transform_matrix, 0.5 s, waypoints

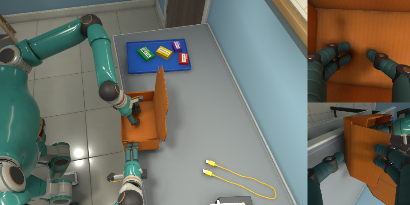R 493 -186 92, 18 83 -53, -5 55 84, 48, tips 0 -33 145, 12 32 146, -12 32 146. L 533 16 22, 40 5 -92, -9 -99 -10, 25, tips 0 22 145, 12 -21 147, -12 -20 146. Base. Camera 466 -567 991, 13 54 -83, 98 -21 1
right matrix: -0.983 -0.052 0.178 0.493 0.121 0.545 0.830 -0.186 -0.140 0.837 -0.529 0.092; gripper: 0.048; thumb: 0.000 -0.033 0.145; index: 0.012 0.032 0.146; middle: -0.012 0.032 0.146
left matrix: 0.914 -0.090 0.397 0.533 -0.120 -0.991 0.052 0.016 0.389 -0.095 -0.916 0.022; gripper: 0.025; thumb: 0.000 0.022 0.145; index: 0.012 -0.021 0.147; middle: -0.012 -0.020 0.146
base: 0.000 0.000 0.000

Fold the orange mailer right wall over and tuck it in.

right matrix: -0.983 -0.011 0.183 0.513 0.115 0.737 0.666 -0.170 -0.142 0.675 -0.724 0.092; index: 0.012 0.031 0.147
left matrix: 0.916 -0.097 0.389 0.535 -0.125 -0.991 0.049 0.019 0.380 -0.094 -0.920 0.011; gripper: 0.039; thumb: 0.000 0.030 0.147; index: 0.012 -0.022 0.146; middle: -0.012 -0.032 0.150
base: 0.000 0.001 0.000
